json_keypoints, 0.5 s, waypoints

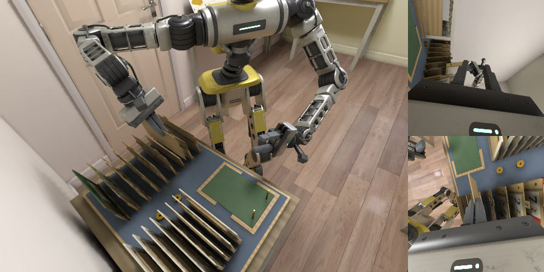R 330 -365 216, 18 35 -92, 53 -82 -21, 2. L 423 -89 154, 23 -90 37, -7 36 93, 36. Base. Camera 804 -340 642, -69 14 -71, 28 96 -7
{"right": {"points": [308.6, -407.3, 325.9, 324.2, -356.0, 218.0, 335.8, -373.8, 213.4]}, "left": {"points": [395.5, 19.5, 109.5, 421.5, -78.5, 179.6, 425.3, -98.7, 127.6]}, "base": [0.0, 0.0, 0.000]}

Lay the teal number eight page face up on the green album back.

{"right": {"points": [357.6, -396.2, 391.8, 370.9, -337.4, 287.6, 380.8, -353.7, 281.6]}, "left": {"points": [398.3, -14.3, 94.9, 426.8, -102.6, 175.9, 434.5, -127.7, 126.6]}}
